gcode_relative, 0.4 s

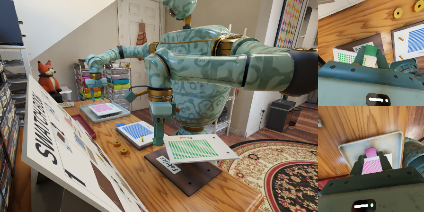R 438 -381 59, 0 1 -100, -100 -1 0, 44. L 455 236 81, 1 0 -100, -49 -87 -1, 33. Base. Camera 714 567 317, -59 -75 -31, -79 61 2

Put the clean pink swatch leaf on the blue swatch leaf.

T1 G91 G1 X-1.0 Y-1.1 Z-12.6
T2 G91 G1 X0.0 Y0.0 Z0.0 A0.0 B0.0 C0.0 S0.5
